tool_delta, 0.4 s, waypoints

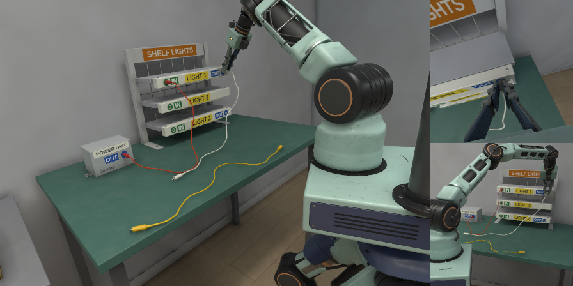R 45 95 1255, -39 81 43, 74 0 68, 12. Base. Camera 1193, -3 34 94, 100 9 0

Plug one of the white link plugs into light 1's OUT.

R498500498500499500517 B500500500
